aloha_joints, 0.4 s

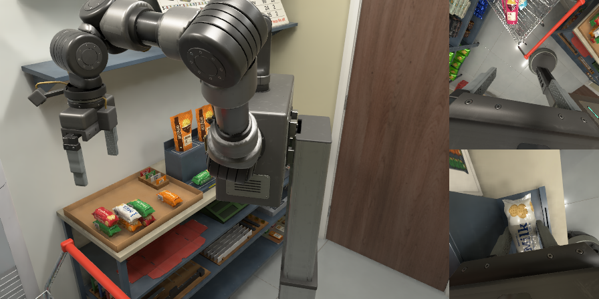R joints 43 77 -122 34 -22 35 19, 147 -902 929, -10 -18 -98, -89 46 1, 50. L joints 11 143 14 118 -81 57 124, 296 447 1474, 0 0 -100, 0 -100 0, 110. Torso joints 928. Base. Camera -71 1017 1822, 19 -87 -45, -98 -21 0
[0.185, 2.488, 0.237, 2.059, -1.416, 0.996, 2.171, 1.00, 0.743, 1.347, -2.134, 0.587, -0.378, 0.602, 0.336, 0.45, 0.928, 0.000, 0.000, 0.000]

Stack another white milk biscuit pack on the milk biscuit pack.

[0.184, 2.489, 0.238, 2.059, -1.415, 0.996, 2.172, 1.00, 0.736, 1.344, -2.131, 0.586, -0.372, 0.600, 0.342, 0.60, 0.928, 0.000, 0.000, 0.000]
